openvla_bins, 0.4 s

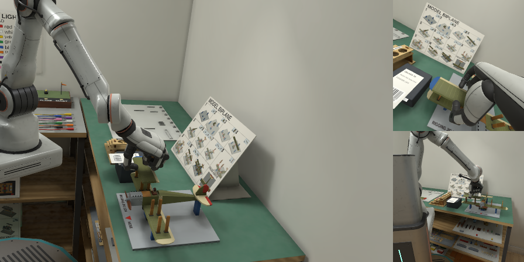R -178 132 1380, -16 83 53, 94 -3 34, 26, tips 23 34 157, 23 99 159, 9 64 89, -15 61 79, -32 60 72. Base. Camera 793, 16 -91 -38

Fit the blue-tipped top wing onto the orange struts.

128 130 128 128 128 128 22 128 128 128 128 128 128 128 128 128 128 128 128 128 128 128 128 128 128
